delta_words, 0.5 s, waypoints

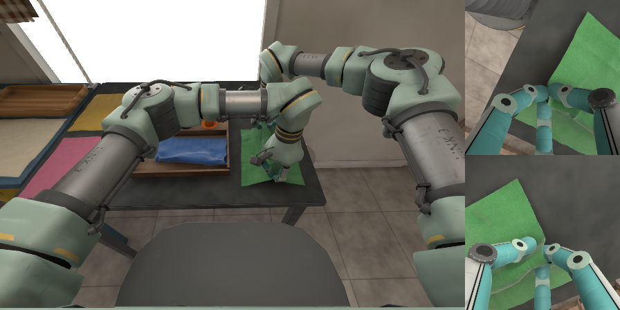R 112 469 538, 0 100 9, 83 -5 56, 8, tips 0 -17 145, -2 -1 143, -14 8 144. L 128 462 305, 0 100 -8, -89 4 46, 4, tips 0 16 145, 3 1 145, -11 -4 146. Base. Head 0 50. Camera 511, 0 77 64, 100 0 0

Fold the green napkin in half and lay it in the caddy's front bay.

R up 7 tipaway 0 close 8t500507497i494496497m507496497 L up 6 cw 1 close 4t500497499i489503494m511503495 B501500500
